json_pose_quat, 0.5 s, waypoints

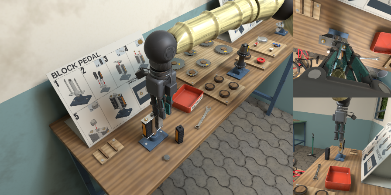R 699 -199 148, 0 0 -100, -41 -91 0, 16. Camera 525 294 667, 31 -68 -66, -93 -37 -6
{"arm": {"position": [0.699, -0.199, 0.148], "rotation": [0.001, 0.978, -0.210, -0.001], "gripper": 0.016}}

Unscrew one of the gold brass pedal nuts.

{"arm": {"position": [0.698, -0.209, 0.148], "rotation": [0.001, 0.996, 0.089, 0.000], "gripper": 0.007}}
